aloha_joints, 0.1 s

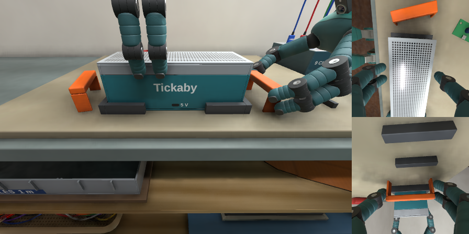R joints 60 85 -49 123 -57 44 33, 397 -133 37, 0 77 -63, -100 0 1, 80, tips 0 -49 145, 12 47 147, -12 48 147. L joints 121 49 -84 115 -78 80 91, 398 29 80, 1 -1 -100, 100 1 1, 84, tips 0 51 145, 12 -50 146, -12 -50 146. Torso joints 423. Base. Head 0 33. Camera 191 0 115, 83 0 -55, 0 -100 0
[2.104, 0.848, -1.469, 2.003, -1.358, 1.392, 1.593, 0.67, 0.000, 0.051, 0.145, 0.012, -0.050, 0.146, -0.012, -0.050, 0.146, 1.050, 1.484, -0.857, 2.148, -0.997, 0.766, 0.577, 0.63, 0.000, -0.049, 0.145, 0.012, 0.047, 0.147, -0.012, 0.048, 0.147, 0.423, 0.000, 0.000, 0.000, 0.001, 0.584]

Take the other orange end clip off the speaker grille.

[2.101, 0.847, -1.471, 2.003, -1.362, 1.389, 1.593, 0.67, 0.000, 0.051, 0.146, 0.012, -0.050, 0.146, -0.012, -0.050, 0.146, 1.060, 1.489, -0.851, 2.154, -0.993, 0.771, 0.589, 0.76, 0.000, -0.058, 0.145, 0.012, 0.056, 0.147, -0.012, 0.057, 0.147, 0.423, 0.000, 0.000, 0.000, 0.001, 0.584]
